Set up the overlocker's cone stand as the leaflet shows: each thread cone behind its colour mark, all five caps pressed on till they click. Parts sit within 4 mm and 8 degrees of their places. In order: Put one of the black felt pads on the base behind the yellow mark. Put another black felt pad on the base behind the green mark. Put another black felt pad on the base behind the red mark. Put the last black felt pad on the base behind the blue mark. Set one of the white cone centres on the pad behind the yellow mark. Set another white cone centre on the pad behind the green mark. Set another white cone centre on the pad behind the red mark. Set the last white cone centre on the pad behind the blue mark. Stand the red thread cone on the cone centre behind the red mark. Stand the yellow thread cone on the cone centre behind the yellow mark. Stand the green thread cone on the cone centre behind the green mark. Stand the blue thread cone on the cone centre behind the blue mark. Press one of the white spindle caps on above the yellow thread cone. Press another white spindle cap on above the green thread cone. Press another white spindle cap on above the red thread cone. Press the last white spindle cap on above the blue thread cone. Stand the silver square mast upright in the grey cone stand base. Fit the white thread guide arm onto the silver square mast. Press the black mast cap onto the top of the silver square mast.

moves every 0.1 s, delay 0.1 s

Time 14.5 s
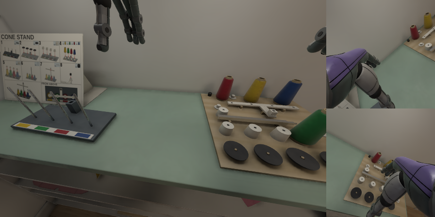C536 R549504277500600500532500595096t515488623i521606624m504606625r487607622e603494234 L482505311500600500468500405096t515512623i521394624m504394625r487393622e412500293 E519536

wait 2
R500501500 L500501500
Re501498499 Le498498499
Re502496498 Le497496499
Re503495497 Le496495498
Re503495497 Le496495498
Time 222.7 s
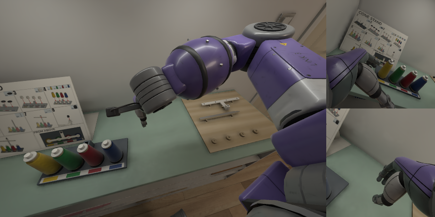C546 R484581315494600498468500595035t515521624i524571625m506572625r490541566e560523323 L384579234573550547554500416096t515512623i521394624m504394625r487393622e413544140 E471546

R545509527499501503500
R547510526499502503500
R547510524500502502500
R548509523500502502500
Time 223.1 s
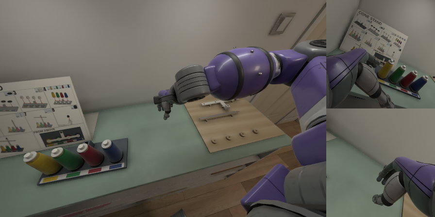C546 R503585326490599496470501595035t515521624i524571625m506572625r490541566e588529312 L384579234573550547554500416096t515512623i521394624m504394625r487393622e413544140 E471546

R549510522499502502500
R550510520499501503500
R550509518499501503500
R550509516500502502500
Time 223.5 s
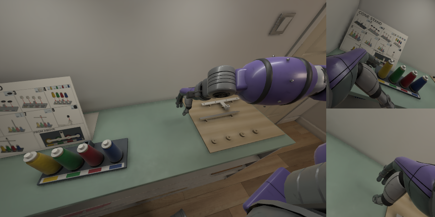C546 R525589335486599495472501596035t515521624i524571625m506572625r490541566e608532293 L384579234573550547554500416096t515512623i521394624m504394625r487393622e413544139 E471546

R550510515500502502500e522504459 Le500499500
R552510513499502503500e518504459
R552509512499502503500e514502463
R552510511499501502500e511499468
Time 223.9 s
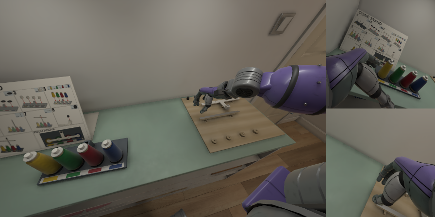C546 R547593341482598495474500597035t515521624i524571625m506572625r490541566e618533274 L384579234573550547554500416096t515512623i521394624m504394625r487393622e413544140 E471546

R552510511500501502500e507500474
R552511510500501502500
R553513510499502502500
R549514510499502502500
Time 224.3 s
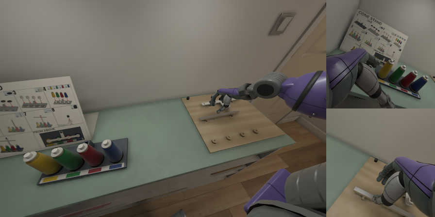C546 R569598345478597494476500597035t515521624i524571625m506572625r490541566e622532263 L384579234573550547554500416096t515512623i521394624m504394625r487393622e413544140 E471546

R547518509500501502500e501506495
R534519507
R520517504500500501500
R508510502
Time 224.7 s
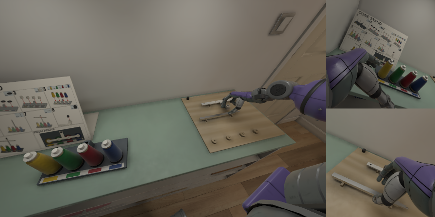C546 R586606349475597494477500597035t515521624i524571625m506572625r490541566e622534260 L384579234573550547554500416096t515512623i521394624m504394625r487393622e413544140 E471546

hold
hold
hold
R501509500t500506500i500495500m500495500
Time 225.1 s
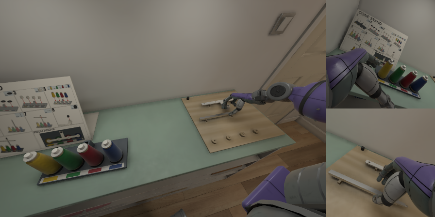C546 R588607349475597494477500597035t515521624i524571625m506572625r490541566e622535261 L384579234573550547554500416096t515512623i521394624m504394625r487393622e413544140 E471546

R502517501
R501518502t500506500i500495500m500495500
R500515501t500505500i500495500m500495500
R500508500t500504500i500495500m500495500
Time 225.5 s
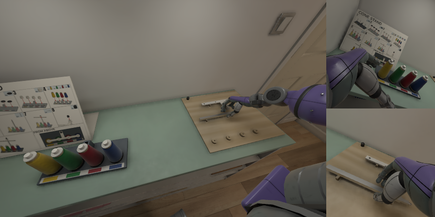C546 R588613350475597494477500597023t515528625i524566625m506566625r490541566e621535263 L384579234573550547554500416096t515512623i521394624m504394625r487393622e413544139 E471546

Rt500504500i500495500m500495500
R500500500t500505500i500495500m500495500
Rt500505500i500495500m500495500
Rt500505500i500495500m500495500
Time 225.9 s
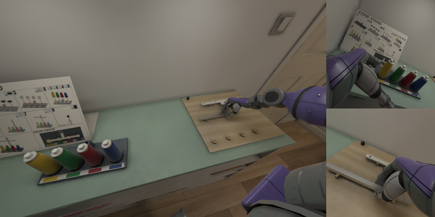C546 R588615350475597494477500597011t515533625i524560626m506560626r490541566e621535264 L384579234573550547554500416096t515512623i521394624m504394625r487393622e413544140 E471546

Rt500502499i500499499m500499499
Rt501509497i499496498m500496498r500500499
Rt502517494i498492497m500493496r500500497
R500499500t502521491i498490496m500490495
R500490500t502520492r500500497
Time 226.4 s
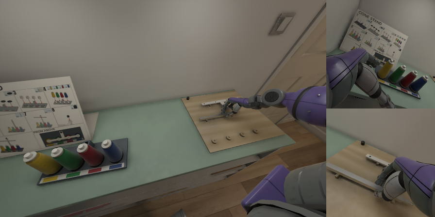C546 R588615349475597494477500597007t515535624i524558625m506558625r490541564e621535264 L384579234573550547554500416096t515512623i521394624m504394625r487393622e413544139 E471546

R497481500500500499500t502520492i498489496r500500497
R482476498501496496500e501493496
R466475496502492492500r500500497e500493501
R454478495504489489500e498493508
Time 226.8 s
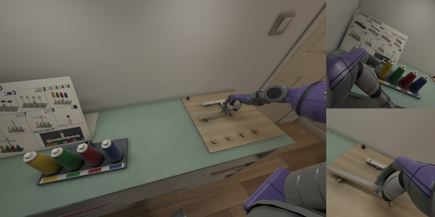C546 R585608349478597494475500597006t516536624i524558625m507558625r490541561e622534263 L384579234573550547554500416096t515512623i521394624m504394625r487393622e413544140 E471546

R446481494505487488500r500501497e496496516
R444484493505487488500e495499520
R444485494506487488500e492499527
R444486493506486488500r500501499e489500533
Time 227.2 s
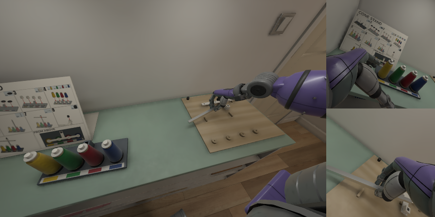C546 R564600347496600498459500591006t516536624i524558625m507558625r490541557e620532268 L384579234573550547554500416096t515512623i521394624m504394625r487393622e413544140 E471546

R444486493507486489500e484501537
R444486492508487489500
R446487492508487490500
R446488490508486490500
